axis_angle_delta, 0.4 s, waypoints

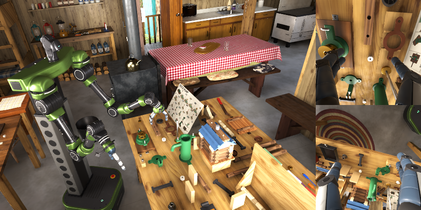R 522 -368 252, 29 1 -96, -69 69 -21, 126, tips 0 -75 146, 12 74 147, -12 74 147. L 651 176 153, -6 0 -100, 88 47 -5, 110, tips 0 64 145, 12 -63 147, -12 -62 147. Base. Camera 978 -1189 1190, -20 82 -54, 98 19 -7

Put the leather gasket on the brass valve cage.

right position: 0.0 0.0 0.0; thumb: 0.0 0.0 0.0; index: 0.0 0.0 0.0; middle: 0.0 0.0 0.0
left position: 8.1 7.2 -5.6; rotation: 0.00 -0.91 0.42 3.4; gripper: 11.0; thumb: 0.0 0.0 0.0; index: 0.0 0.0 0.0; middle: 0.0 0.0 0.0
base: 0.0 0.0 0.0
